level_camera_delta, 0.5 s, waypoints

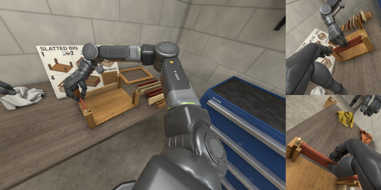R -264 352 342, -2 100 -4, -76 -4 -64, 3, tips 14 37 124, 23 54 125, 5 54 125, -10 43 56, -22 42 51. L -421 263 189, 20 94 29, -53 35 -77, 96, tips 15 12 123, 21 -106 124, 4 -106 125, -13 -107 122, -28 -104 102. Base. Head -54 36. Camera 475, 9 65 75, 99 -13 0

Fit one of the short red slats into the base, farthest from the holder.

R499513500500500500497t506535482i496480490m500483491r500499500l500500500 L500500500 B500499500 E501500
